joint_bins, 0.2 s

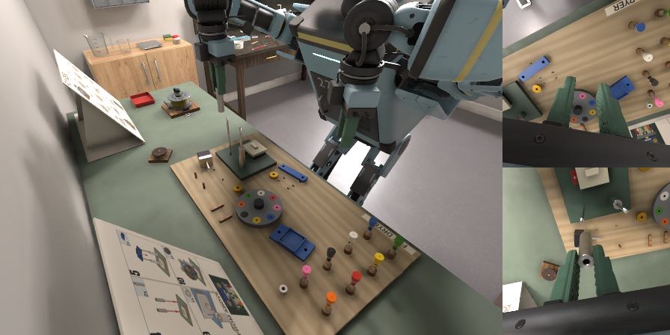R joints 144 21 -94 86 -67 96 -114, 512 -79 255, 1 0 -100, 1 100 0, 17. L joints 153 56 -102 122 115 -94 27, 399 244 227, 0 0 -100, 61 79 0, 26. Torso joints 383. Base. Camera 800 510 522, -42 -65 -64, -83 56 -3

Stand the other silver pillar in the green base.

128 133 129 142 128 125 137 0 128 128 128 128 128 128 128 60 128 128 128 128
